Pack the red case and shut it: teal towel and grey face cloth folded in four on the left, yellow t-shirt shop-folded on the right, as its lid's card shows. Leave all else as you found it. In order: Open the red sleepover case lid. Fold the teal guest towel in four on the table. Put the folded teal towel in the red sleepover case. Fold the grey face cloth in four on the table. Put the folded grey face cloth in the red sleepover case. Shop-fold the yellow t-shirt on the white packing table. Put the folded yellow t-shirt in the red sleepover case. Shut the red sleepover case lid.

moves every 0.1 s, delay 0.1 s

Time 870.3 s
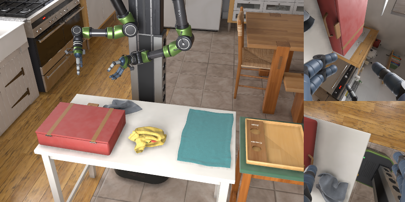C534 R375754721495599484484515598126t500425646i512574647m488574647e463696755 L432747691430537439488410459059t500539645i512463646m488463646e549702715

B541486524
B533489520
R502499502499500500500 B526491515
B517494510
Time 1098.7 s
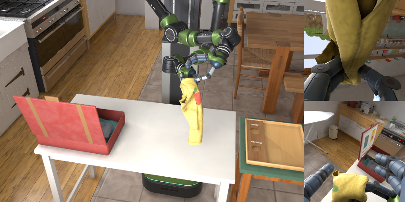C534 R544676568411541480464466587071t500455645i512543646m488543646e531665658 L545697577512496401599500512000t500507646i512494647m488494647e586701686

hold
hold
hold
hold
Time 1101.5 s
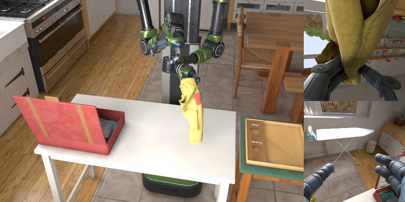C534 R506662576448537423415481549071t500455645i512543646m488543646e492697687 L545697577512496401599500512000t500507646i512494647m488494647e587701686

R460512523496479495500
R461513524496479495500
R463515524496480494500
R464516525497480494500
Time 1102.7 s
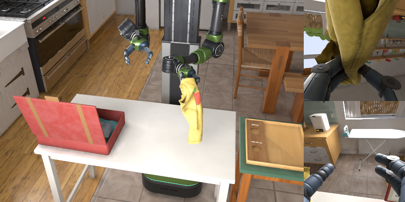C534 R481673591494534406400497505071t500455645i512543646m488543646e481701714 L544697577512496401599500512000t500507646i512494647m488494647e586701686

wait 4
R502499501
hold
hold
hold
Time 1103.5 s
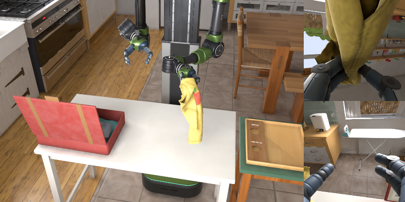C534 R481673591494534406400497505071t500455645i512543646m488543646e481701714 L544697577512496401599500512000t500507646i512494647m488494647e586701686

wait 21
R502503502499498500500
R503508504498496500500
R504516506497493499500
R505522508497490499500
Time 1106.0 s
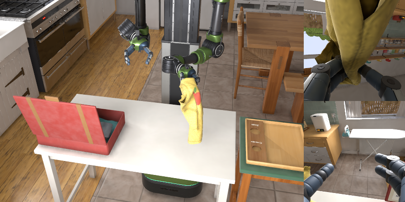C534 R482674591496533406400497503071t500455645i512543646m488543646e482701716 L545697577512496401599500512000t500507646i512494647m488494647e586701686

R507530509496487499500
R509535510495485498500
R512540510495483498500
R513541509495482498500
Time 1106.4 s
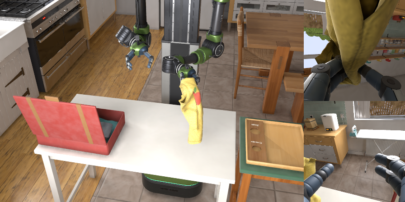C534 R484682593507530405400498492071t500455645i512543646m488543646e483701720 L545697577512496401599500512000t500507646i512494647m488494647e586701686

R514542508495482498500
R515542507495482498500
R516542504495482497500
R517542502495482498500
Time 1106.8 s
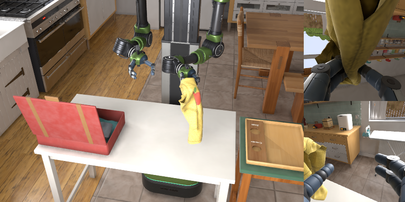C534 R488695595525525407404499473071t500455645i512543646m488543646e484701722 L544697577512496401599500512000t500507646i512494647m488494647e586701686

R517542499496482498500
R518542498496482498500
R520541496497482498500
R521540496497482498500
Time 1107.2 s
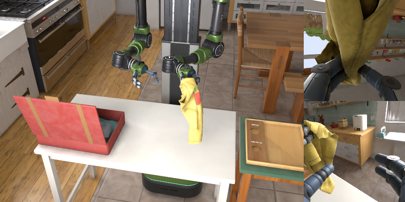C534 R494707595543520412410499456071t500455645i512543646m488543646e483701718 L544697577512496401599500512000t500507646i512494647m488494647e586701686

R523538495498483498500
R524538495498483499500
R526536494498484499500
R526535494498485499500
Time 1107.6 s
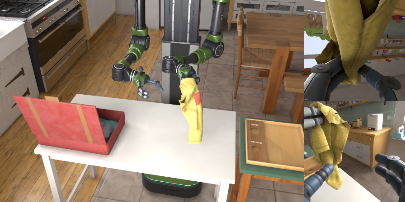C534 R501720594559516421420500440071t500455645i512543646m488543646e480701709 L544697577512496401599500512000t500507646i512494647m488494647e586701686

R525531494499486499500
R522526495500488499500
R518520496500490500500
R513515497500493500500
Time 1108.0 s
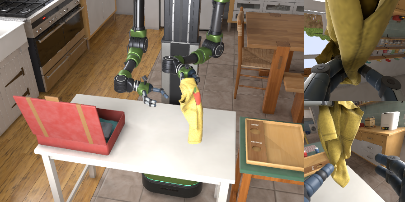C534 R509731592571513431431500428071t500455645i512543646m488543646e477700697 L544697577512496401599500512000t500507646i512494647m488494647e586701686

R509509499
hold
hold
R501500501
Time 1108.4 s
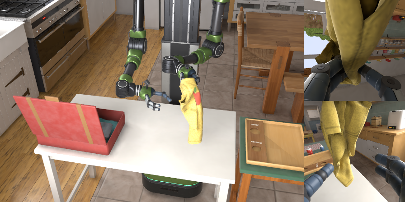C534 R512734591575513435434500425071t500455645i512543646m488543646e477700695 L545697577512496401599500512000t500507646i512494647m488494647e586701686

hold
hold
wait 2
R502498497500499500500t500509500i500495500m500491500
R505496492500497500500t500510500m500490500
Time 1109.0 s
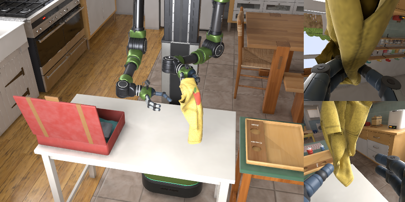C534 R512734591575513435434500425070t500456645i512543646m488543647e477699694 L545697577512496401599500512000t500507646i512494647m488494647e586701686

R509494484500495500500t500505500i500495500m500495500
R514492477500494500500t500504500i500495500m500496500
R518491473501494500500i500495500
R521491472501494500500t500501500i500499500m500499500
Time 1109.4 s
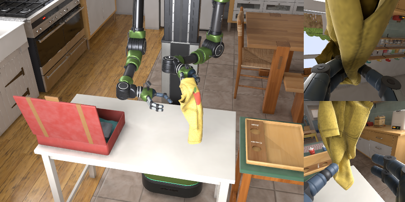C534 R515732586578513438438500422055t500464645i512537646m488535647e476698689 L544697577512496401599500512000t500507646i512494647m488494647e586701686

R523491473501495500500t500507499i500495500m500494499
R525492474500496500500t500501500i500498500m500499500
R527493476t500506499i500495500m500496500
R528494477t500498500i500500501m500502500
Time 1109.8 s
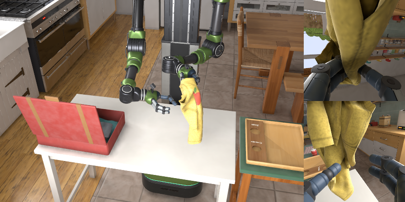C534 R522730577581514443442500419047t500468645i512533646m488532646e476694678 L545697577512496401599500512000t500507646i512494647m488494647e586701686

R530494479
R530495481i500501500m500502500
R527496485
R521497490
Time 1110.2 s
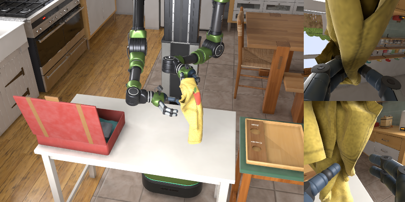C534 R530728571581513443443500418049t500467645i512533647m488533646e479691670 L545697577512496401599500512000t500507646i512494647m488494647e587701686

R513498494
hold
R503499500
hold
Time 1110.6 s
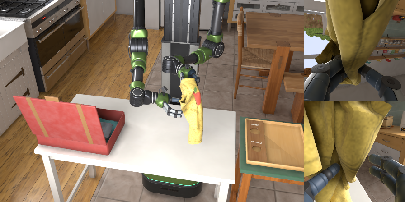C534 R535728568581514443443500418049t500467645i512533646m488533646e480689667 L545697577512496401599500512000t500507646i512494647m488494647e587701686

hold
hold
hold
hold
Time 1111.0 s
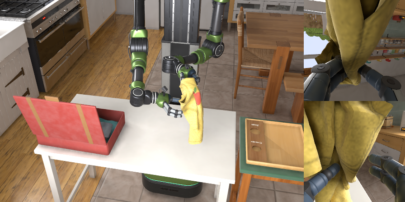C534 R535728568581514443443500418049t500467645i512533646m488533646e480689666 L545697577512496401599500512000t500507646i512494647m488494647e587701686

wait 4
Ri500499500
Rt500504500i500495500m500495500
R501499502
R502499502500500501500t500504500i500495500
Rt500504500i500495500m500495500
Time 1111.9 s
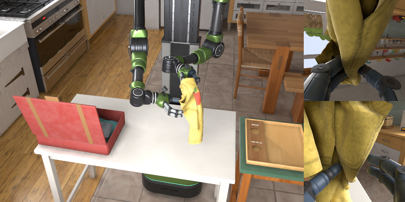C534 R535728568581514443442500418042t500470645i512529647m488529646e480689666 L545697577512496401599500512000t500507646i512494647m488494647e587701686

R503499502t500504500i500495500
R503499502t500504500i500495500m500496500
R503499502t500504500i500495500m500496500
Rt500504500i500495500m500496500
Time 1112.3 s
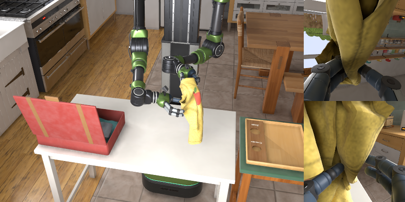C534 R536728569581514443443500418032t500474645i512523646m488525646e481689667 L545697577512496401599500512000t500507646i512494647m488494647e587701686

Rt500504500i500495500m500496500
Rt500504500i500495500m500496500
Rt500504500i500495500m500496500
Rt500504500i500495500m500496500
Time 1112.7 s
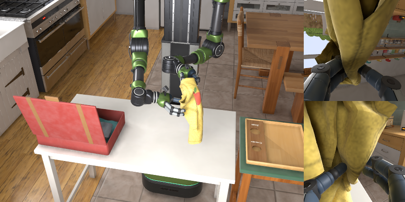C534 R536728569581514443442500418022t500479645i512517647m488520646e481690667 L545697577512496401599500512000t500507646i512494647m488494647e587701686

Rt500504500i500495500m500496500
Rt500504500i500495500m500496500
Rt500504500i500495500m500496500
Rt500504500i500495500m500496500
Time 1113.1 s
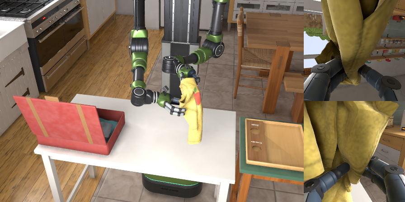C534 R536728569581514443443500418012t500484645i512512647m488515646e481690667 L545697577512496401599500512000t500507646i512494647m488494647e587701686

Rt500504500i500495500m500496500
Rt500504500i500495500m500496500
Rt500504500i500495500m500496500
Rt500504501i500495500m500496501
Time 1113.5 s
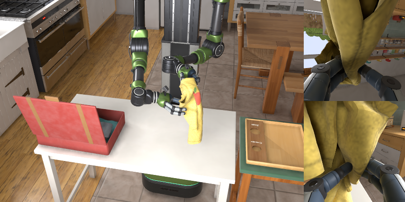C534 R536728569581514443443500418002t500489645i512506647m488511646e481690667 L545697577512496401599500512000t500507646i512494647m488494647e587701686

Rt500504500i500495499m500496500
Rt500505500i500496499m500495500
Rt500506499i500496499m500494499
Rt500504499m500494499
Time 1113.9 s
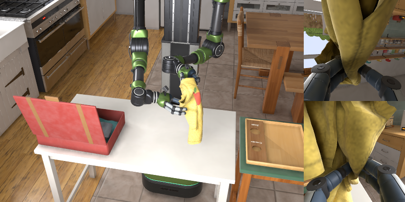C534 R536728569581514443443500418000t500492647i512505648m488506647e481690667 L545697577512496401599500512000t500507646i512494647m488494647e587701686

Rt500503499i500497499m500496499
Rt500514493i500488494m500490495
Rt500525486i500480489m500482490
Rt500532479i500473484m500476486
hold
Ri500474485
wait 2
R499499502499500501500 L500499501500500498500
R497498502499501502500 L500499501501501496500
R494496503498501504500 L500499500501502493500
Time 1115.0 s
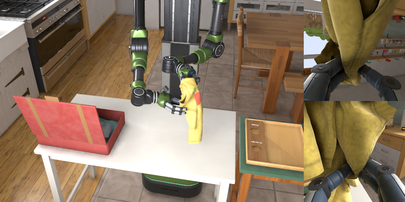C534 R536728569581514443443500418000t500494645i512503647m488503646e481690667 L545697577512496401599500512000t500507646i512494647m488494647e587701686

R491495504497502506500 L501499500502503491500
R487493505495502509500 L501498500503503488500
R484492506494502511500 L501498499504504485500
R482491506493503513500 L501498499504504482500
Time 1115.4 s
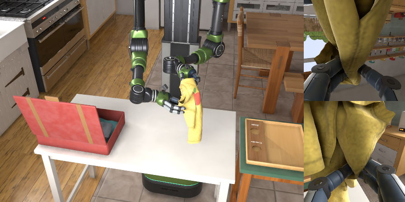C534 R534727569579517441441494419000t500494645i512503647m488503646e480691671 L544697577509497400599491510000t500507646i512494647m488494647e588701687

R481490507493503513500 L501499499504504481500
R481489507493503514500 L501499499504505480500
R481488507493503514500 L501498498504505480500
R481487507493504515500t500529480 L501498498504505480500
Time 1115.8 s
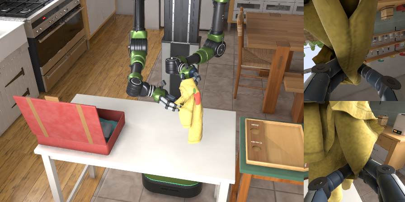C534 R528725571575523438441481422000t500494645i512503647m488503646e479694677 L545697576505501400596472505000t500507646i512494647m488494647e589701689

R481488507493504515500 L501498498504505481500
R481487507493505515500 L501498499505504481500
R481486507492505516500 L500498499505505481500
R481485507492505516500 L500498499505505480500
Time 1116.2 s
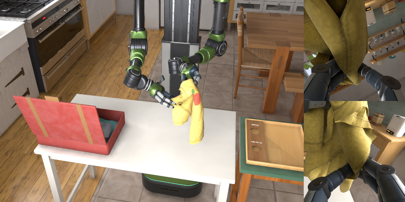C534 R522721572568530433442466426000t500494645i512503647m488503646e479697683 L545697575500505400588453498000t500507646i512494647m488494647e592701691

R481485508492505517500 L501498498504505480500
R481485508492506517500 L501498498504505480500
R481484508491506518500 L500498498504505481500
R482483508491506518500 L500498498505505481500
